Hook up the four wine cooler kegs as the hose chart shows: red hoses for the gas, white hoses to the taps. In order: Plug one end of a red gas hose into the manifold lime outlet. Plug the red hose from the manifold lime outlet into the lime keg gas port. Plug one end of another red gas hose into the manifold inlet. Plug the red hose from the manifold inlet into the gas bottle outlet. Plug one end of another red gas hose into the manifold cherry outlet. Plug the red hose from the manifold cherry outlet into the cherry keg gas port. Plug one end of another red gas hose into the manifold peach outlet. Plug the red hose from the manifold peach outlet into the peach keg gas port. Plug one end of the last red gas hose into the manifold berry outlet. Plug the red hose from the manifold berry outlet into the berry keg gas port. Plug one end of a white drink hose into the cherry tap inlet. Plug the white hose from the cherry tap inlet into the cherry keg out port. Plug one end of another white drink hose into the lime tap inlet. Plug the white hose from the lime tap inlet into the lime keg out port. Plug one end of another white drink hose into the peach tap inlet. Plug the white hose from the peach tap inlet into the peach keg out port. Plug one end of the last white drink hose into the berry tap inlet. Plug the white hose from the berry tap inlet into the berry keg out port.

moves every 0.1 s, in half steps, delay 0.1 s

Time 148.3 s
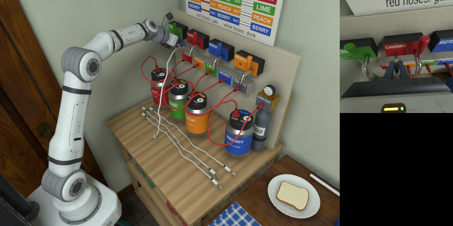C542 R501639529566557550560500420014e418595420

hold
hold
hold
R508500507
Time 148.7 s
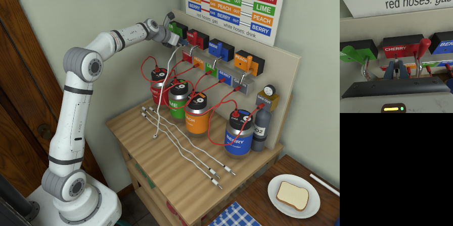C542 R503639530566557550560500420014e419595421

R517500512
R523500517
R531502521
R531504521
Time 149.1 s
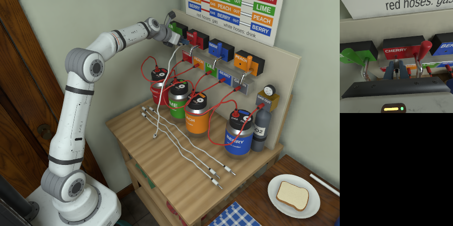C542 R505638532565558549560500420015e421598423

R533504523
R529504521
hold
R505504504
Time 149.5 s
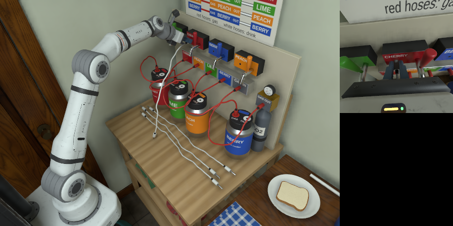C542 R507638534565558549560500420015e423600425

R500504500
R499504498
hold
R499502498
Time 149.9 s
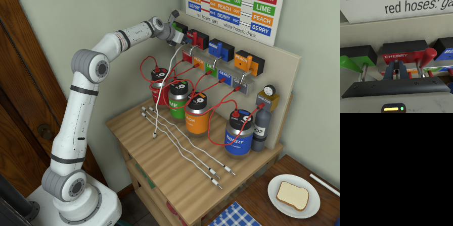C542 R507638534566557550560500420014e423599425

hold
R500500500
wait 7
R500500500500500500516
hold
hold
hold
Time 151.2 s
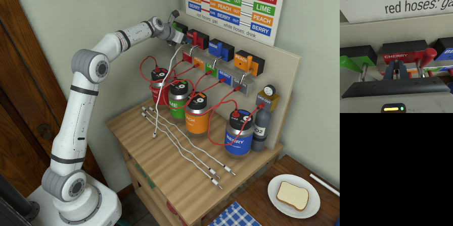C542 R507639534566557549560500420018e423600425

hold
R486486488
R464466472
R436444453
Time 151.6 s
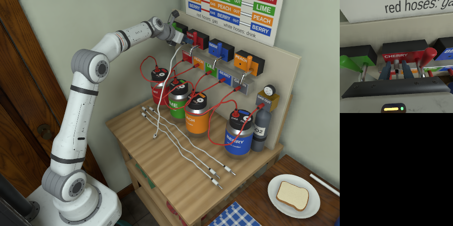C542 R507638533566557549560500420030e422599424

R417432440
R414438437513510510500
R419448441533526527505
R423464438550540545500
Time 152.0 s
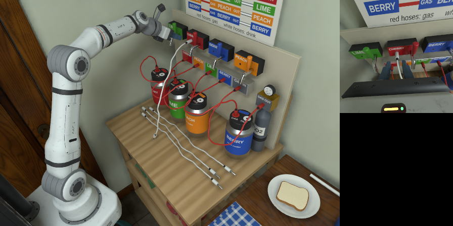C542 R489624521566556550556508418030e409585406

R419476431561552557500
R417488420564558564500
R417500415564560567500
R420512415562562568500
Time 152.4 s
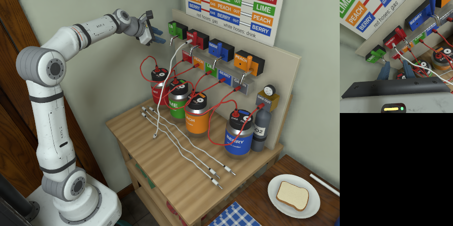C542 R475620508562559552518554418035e401579393

R420518415561564569500
R424532417558566569500
R428550419553568570500
R440572428546572570500
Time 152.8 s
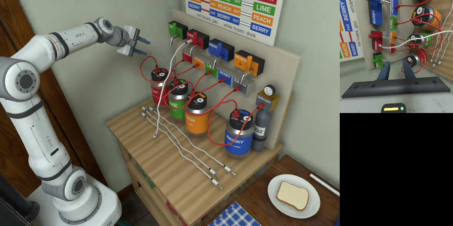C542 R458624490556564553454577455035e392575374

R451590436541574570500
R464604450535580569500
R475612461531584567500
R483616471527588562500
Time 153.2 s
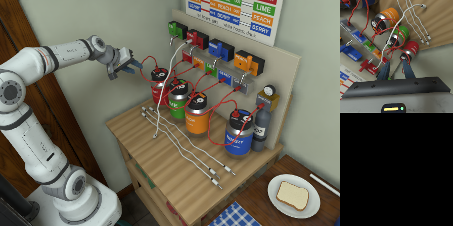C542 R448641477549574546414548514035e389575365

R490618477522590559500
R494616479520594553500
R495614481516598548500
R495614481514600542500
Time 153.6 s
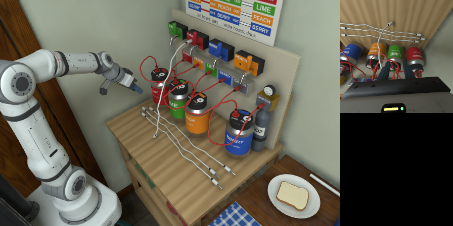C542 R445666471540586531432506573035e392575375

R498612481512602539500
R498612481510602533500
R497608482508602527500
R496602485506588521500
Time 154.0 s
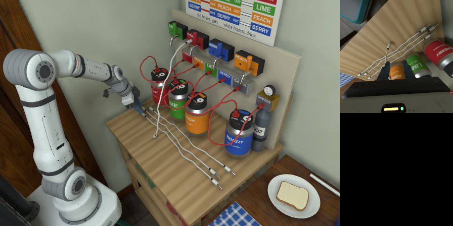C542 R445689467531594513499487599035e399578391

R500596487503566513500
R508592497500538507500
R519590508501516502500
R525582516
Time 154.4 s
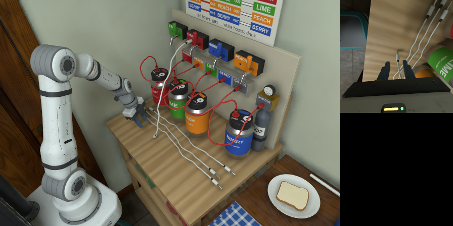C542 R445713466524597500549488587035e408587411

R522568516
R514542512
R506518505
hold
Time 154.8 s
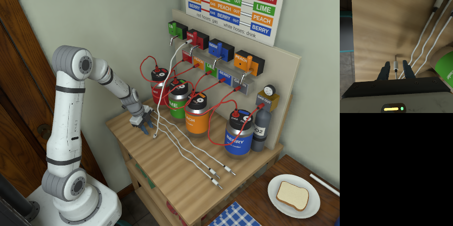C542 R449725468524597501549487586035e413592419

hold
hold
hold
R508510494503504508500
R517520489507508512500
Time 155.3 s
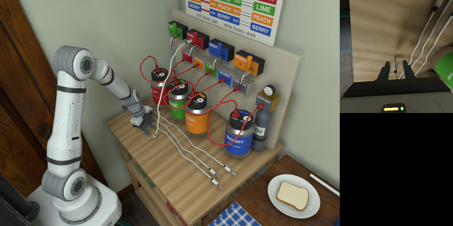C542 R450725468524597501549487586035e413592419

R525526486508510514500
R523524487506510511500
R520520487502506506500
R519516488
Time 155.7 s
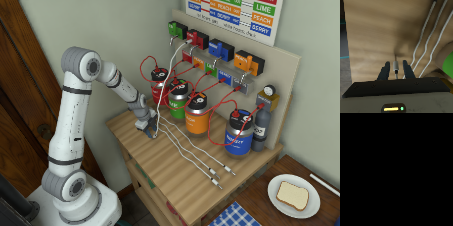C542 R454730466516599504556488582035e420595419

R513510490501500502500
hold
hold
R500498500500500500465
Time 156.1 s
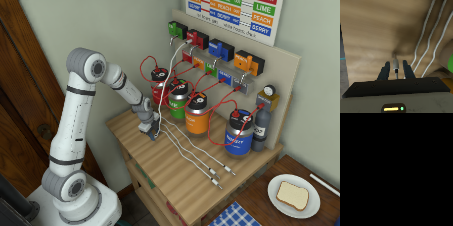C542 R456732464514599505556488582035e422596419

hold
hold
hold
hold
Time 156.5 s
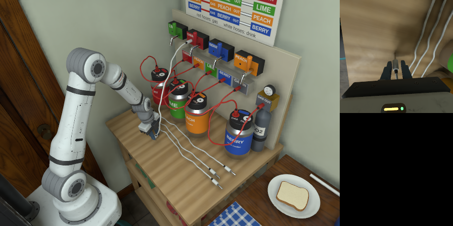C542 R457732464514599505556488582016e422596419

hold
hold
hold
R498468501
R496434498
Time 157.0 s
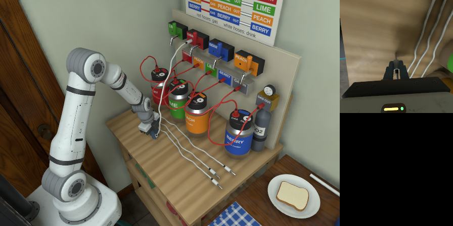C542 R457732464514599505556488582014e422596419

R485402494498504501500
R472388493498508501500
R461382518500508503500
R454384542502506506500
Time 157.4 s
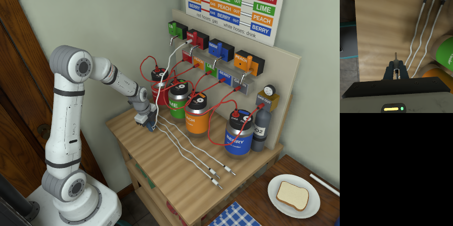C542 R454714464514599504558488580014e414587408

R456390564502506509500
R456394574503504510500
R455396577504504512500
R454396578503504513500
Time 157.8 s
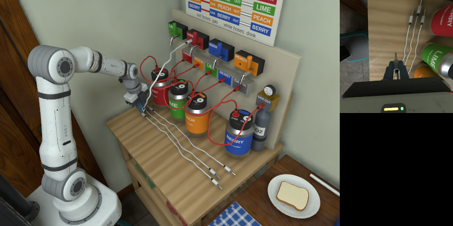C542 R443688477509599506562490578014e405582401

R455396580504502515500
R455398580504502515500
R454396578503500518500
R454396578503498518500
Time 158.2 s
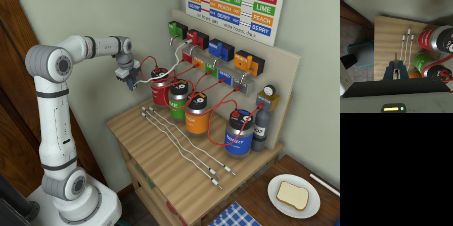C542 R434666493499600508565495576014e403584406

R456398581506496518500
R461398580506496518500
R479398584508498517500
R504404588512496509500
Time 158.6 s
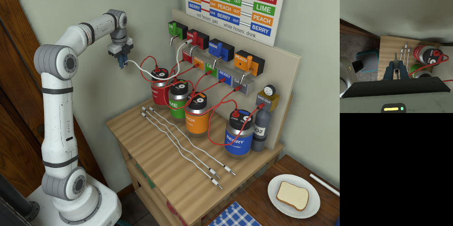C542 R425644509486598511563500578014e405589417

R547428582517484482500
R586452573519470453500
R618472559513462435500
R638488548503462428500
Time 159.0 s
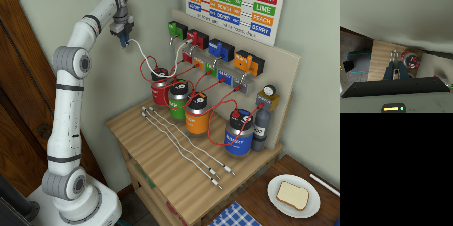C542 R436630525501598521549481585014e409599429

R643512539491462429500
R630530532480464435500
R599554520469464443500
R566572510461464452500
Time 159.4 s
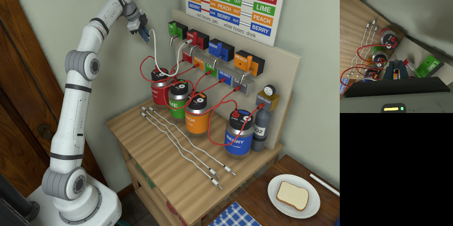C542 R460632532536591519518473595014e412606436

R535578503462468464500
R517576499468476474500
R506576498481486485500
R502580499
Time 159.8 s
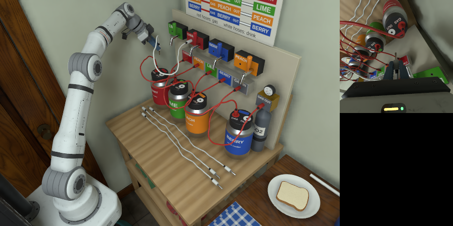C542 R469647534556582508492497600014e411610441

R500582497
R500580497
R499568498
R499554498
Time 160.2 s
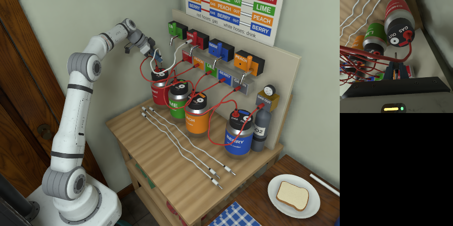C542 R469663533559581506489500599014e410610441

R499530498
hold
R500500500498500501500
hold
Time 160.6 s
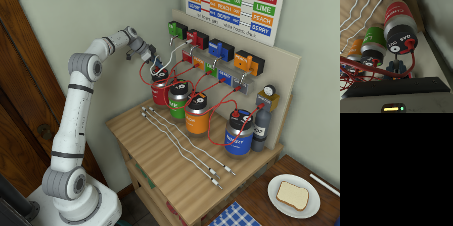C542 R469671533559581506489500599014e410610441

hold
hold
hold
hold
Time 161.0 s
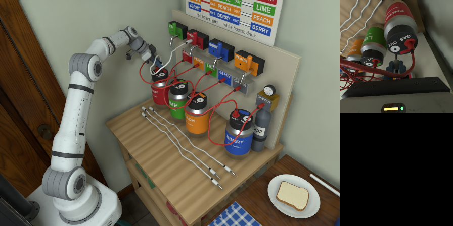C542 R469671533558581506489501599014e410611442

hold
hold
hold
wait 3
R499506498501500502500
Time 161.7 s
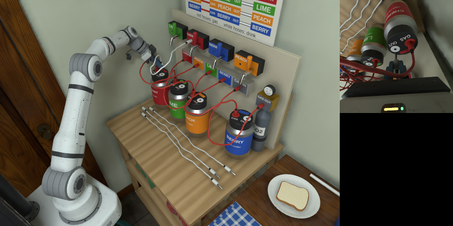C542 R469671533558581506489501599014e410611442

R499512498500500503500
R500514497
R500514500
R500514500
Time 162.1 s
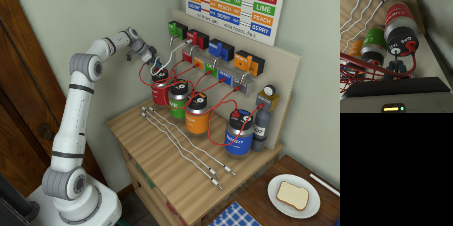C542 R469673533557582506489501599014e411611442

R500514500
R500514500
hold
hold
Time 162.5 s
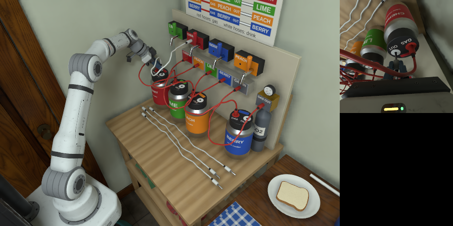C542 R469675533557582506489500599014e411611442

hold
hold
R502510499
R502520499
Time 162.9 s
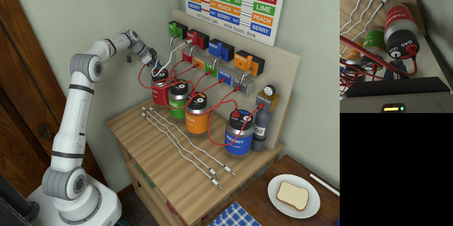C542 R469676533557582506489501599014e411611442

R502530499500500500500
R503538500
R504540499
R504544499
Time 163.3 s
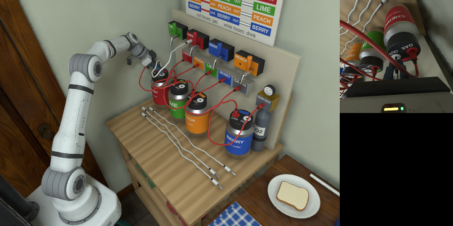C542 R468678533558581507489499599014e411611442

R504542499
hold
R504512499
R504504499
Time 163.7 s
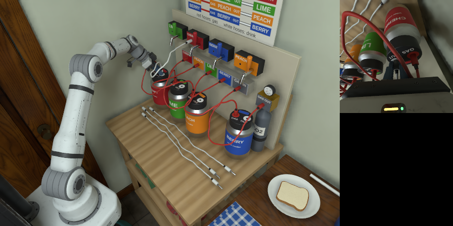C542 R468681533558581507489500599014e411612443

R504502499
hold
R504502499
hold
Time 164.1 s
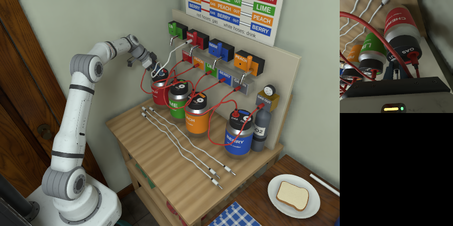C542 R468681533557582506489500599014e411612443

hold
R500500500500500500500
hold
hold
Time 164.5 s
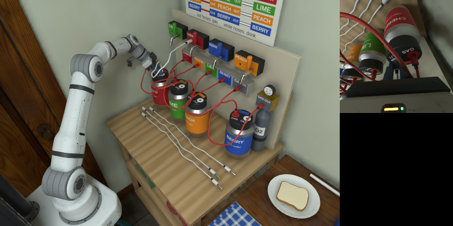C542 R468681533557582506489500599014e411612443

hold
R500500500500500500516
hold
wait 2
R502498499
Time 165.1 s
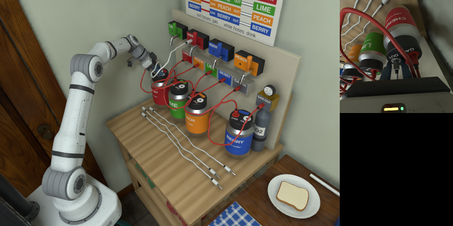C542 R468681533557582506489500599030e411612443

R503474500
R504440499
R499406498
R490386497
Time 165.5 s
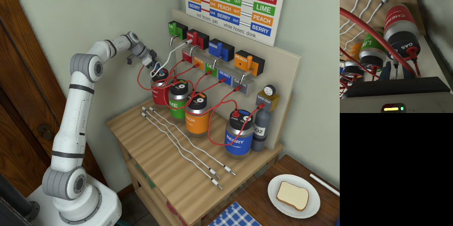C542 R469676533557582506489500599030e411611442

R472378493498490497500
R456374488494476489500
R444374480492466483500
R439376473491460479496
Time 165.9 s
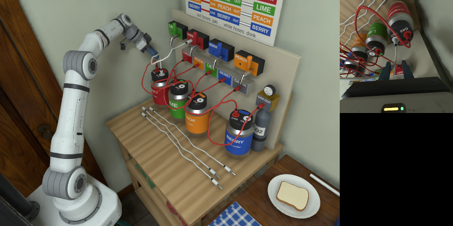C542 R462648531560579511478503597030e405601433

R455398444484462479500
R476424405475466481500
R504458376468472484500
R524488363463478485500
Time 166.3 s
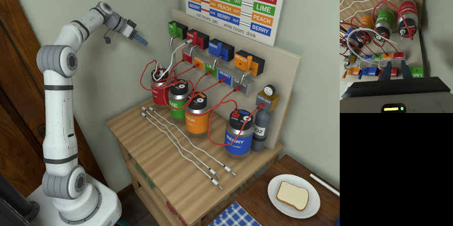C542 R455630520566573518457517589026e399589418

R533506359461480485500
R535508358461482485500
R535506355462484486500
R535508358462484489500
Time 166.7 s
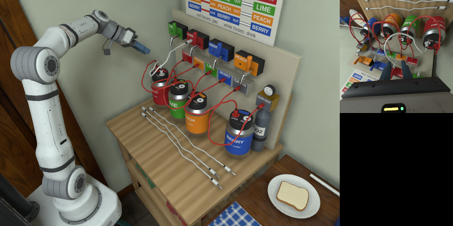C542 R460629491572569511447544572026e396579396

R536514359460484490500
R539520360461488492500
R538532362460490493500
R539546367456490496500
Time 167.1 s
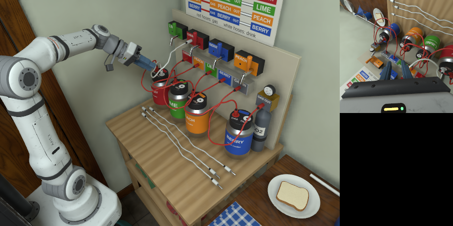C542 R469632458577564500444567548026e391575372

R541562373450492500500
R543576382448494504500
R541590393444492510500
R540600401443492514500
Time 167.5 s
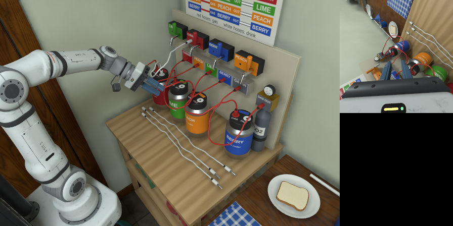C542 R477646433577562483441579518026e390575368

R540610411440490521500
R539618420441490525500
R537620424442488529500
R537620424444488532500
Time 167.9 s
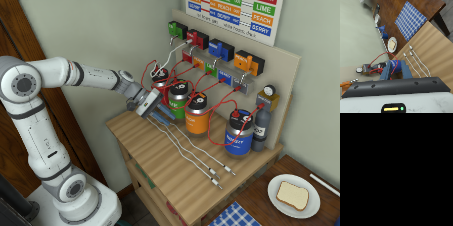C542 R484665417571561466431571485026e396576377

R537620424448488537500
R537622426452488539500
R537622426456488538500
R537620429460488540500
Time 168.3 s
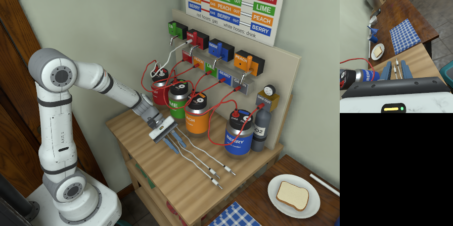C542 R492690401559562448420541456026e415581392

R540612444466486538500
R548602464474486532500
R556582498483488521500
R562564528491490512500
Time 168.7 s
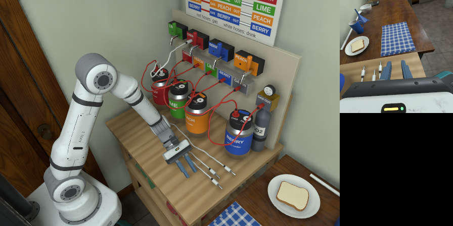C542 R500713390548562438419506442026e437594402

R565550546
R566546547500496500500
R557542542
R545534533
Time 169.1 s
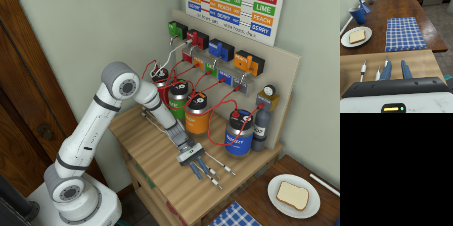C542 R514724397548562438421499438026e450606409

R526518521
R510506507
hold
hold
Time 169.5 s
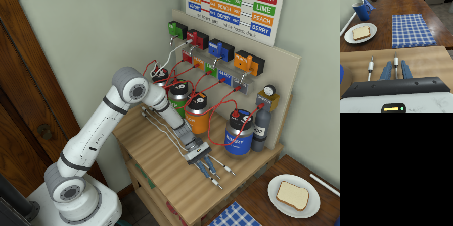C542 R520729402548562438421500438026e454612412

R509510488499502498500
R519520478495504496500
R523528475494504495500
R520528480494502495500
